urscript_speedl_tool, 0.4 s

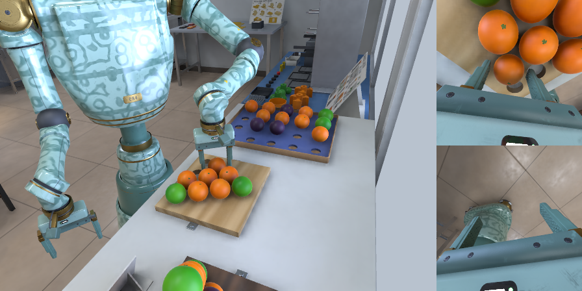R -437 618 516, 0 100 0, -87 0 -50, 110. L -37 491 681, 0 100 0, -99 0 -14, 68. Base. Camera 1385, -3 53 85, 100 6 0

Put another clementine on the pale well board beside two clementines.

speedl(in_tool([0.000, 0.000, 0.000, 0.00, 0.00, 0.00]), a=5) # right
rq_move(0) # right
speedl(in_tool([-0.052, -0.082, -0.135, -0.01, 0.08, -0.06]), a=5) # left
rq_move(97) # left
set_base([0.000, 0.000, 0.000])
